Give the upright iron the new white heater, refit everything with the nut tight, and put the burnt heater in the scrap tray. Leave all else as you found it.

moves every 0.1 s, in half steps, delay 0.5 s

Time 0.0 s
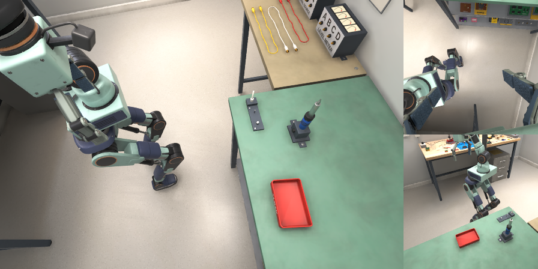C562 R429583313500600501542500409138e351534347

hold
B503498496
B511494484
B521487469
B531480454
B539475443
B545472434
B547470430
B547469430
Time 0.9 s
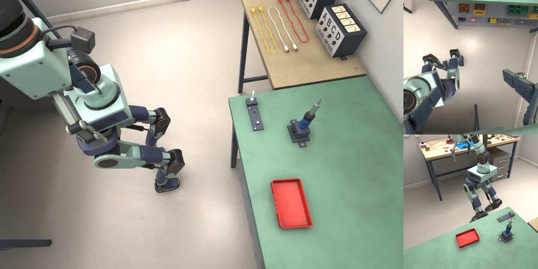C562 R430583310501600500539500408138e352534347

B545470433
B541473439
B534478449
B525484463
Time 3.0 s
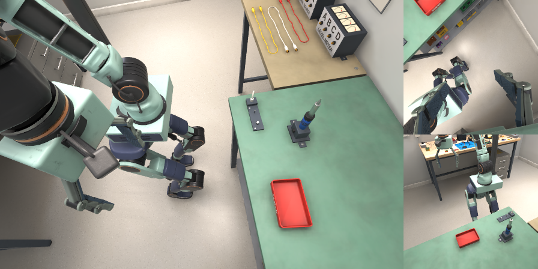C562 R453584282500600500457500410095e401528350

R594508545500552498500
R592508545500552498500
R594508547500554498500
R592508545500554498500
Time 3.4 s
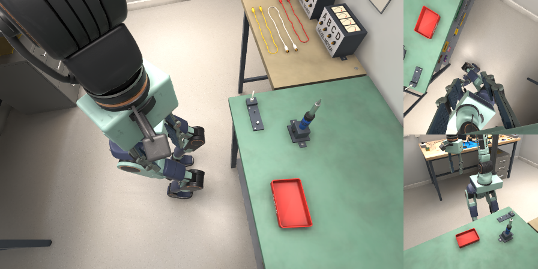C562 R473586292499600500425499434040e413525354

R592508545500552498500
R592508545500552498500
R592508547500554498500
R594508547500554498500
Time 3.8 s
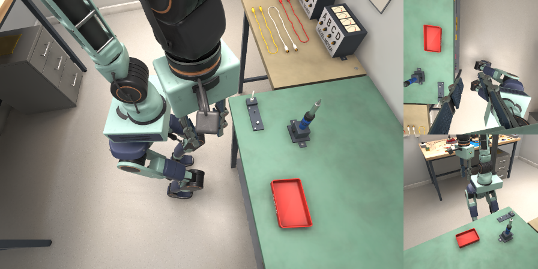C562 R491587301499600500407499464040e423524355

R592508545500552498500
R592510545500554498500e576518519
R594510545499554496500e578524523
R594508545499552496500
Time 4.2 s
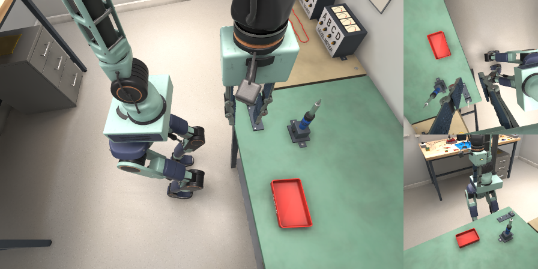C562 R511589311499600499400499503040e437524357

R592508545500552498500
R592512545500554498500
R589522543500554498500
R583530540500552498500
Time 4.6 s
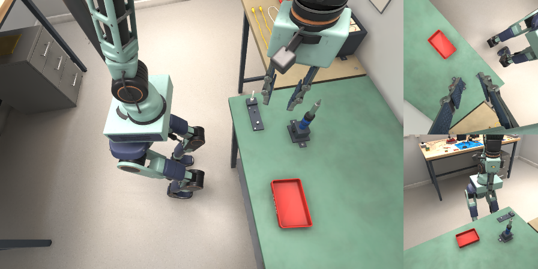C562 R533591323499600500412499547040e458529362

R565542533500554498500
R546548522502554498500
R522538511502554498500
R508524503500550498500
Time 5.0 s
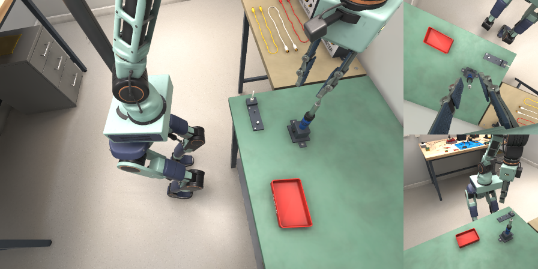C562 R551593332499600500433500574040e471535365

R500512500500530498500
R500504500500510498500
hold
hold
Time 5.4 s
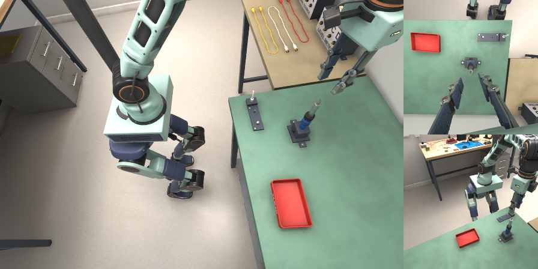C562 R566602340499600500473500596040e485545369

hold
hold
R498510498500510500500
R495524497500520500500
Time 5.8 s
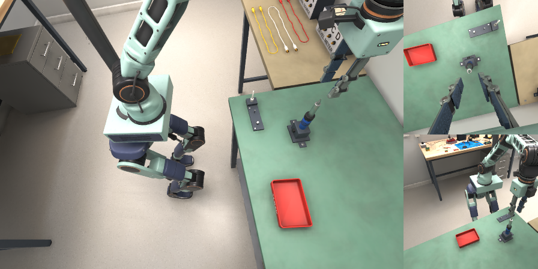C562 R567605340500600500491500600040e485545370

R495546495500524500500
R495568497500522500500
R495590497500522500500
R498600498500524500500
R500594500500524500500
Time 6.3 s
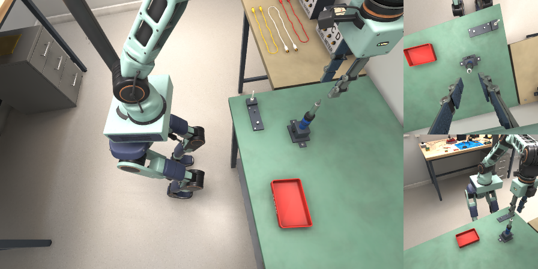C562 R566605340500600500494500600040e485544370

R500578500498522500500
R498552500498516498500
R500532500500510498500
R500514500
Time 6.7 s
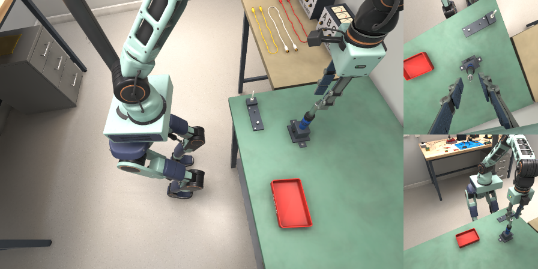C562 R565623339500600500514500599040e486546374

hold
hold
R500498500500500500475
hold
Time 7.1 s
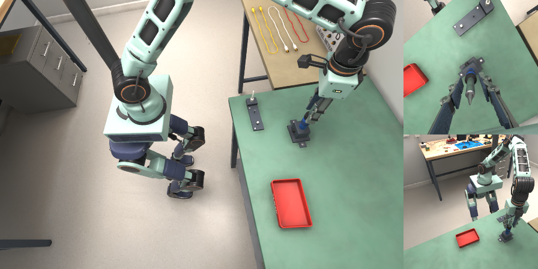C562 R565638339500600500528500596040e488549376

hold
hold
hold
hold
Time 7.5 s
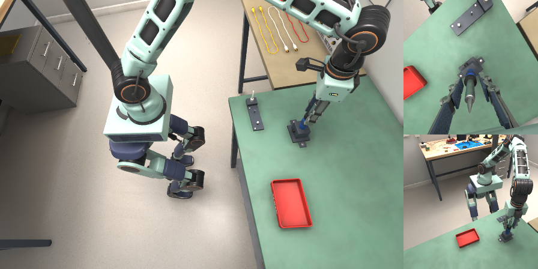C562 R565639339500600500529500596040e488549376

hold
hold
hold
hold
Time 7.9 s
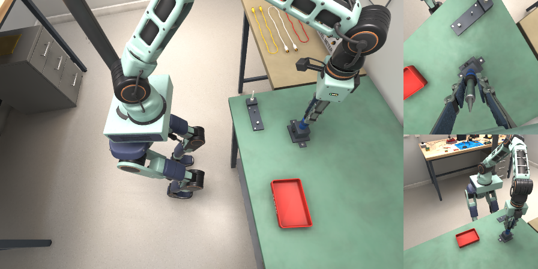C562 R565639339500600500529500596027e488549376

hold
R500500502
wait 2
R500500502500484500500
R500500502500462500500
R500500502500428502500
R500500502500400502500
R500500502500386500500
R500500502502384500500
R500500502500384502500
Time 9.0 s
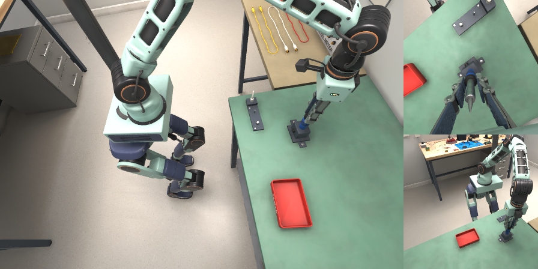C562 R565639339500600500517500599027e488548375

R500500502500384502500
R500500502502384502500
R500500502502386502500
R500500502502384502500
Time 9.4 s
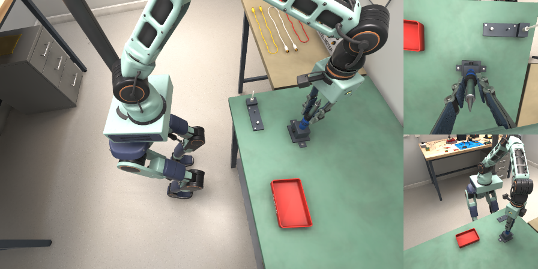C562 R565639339500600500441500581027e486546370

R500500502503386504500
R500500502501384504500
R500500502500384502500
R500500502500384502500
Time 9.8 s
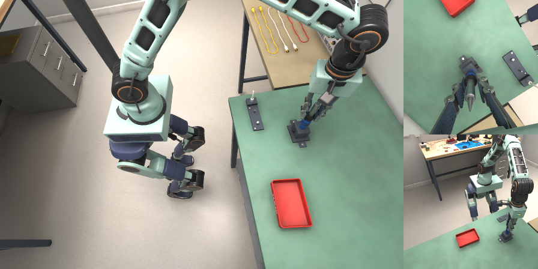C562 R565638339501600499402501518027e485544366

R500500502501384504500
R500500502500386502500
R500500502500384502500
R500500502500384502500
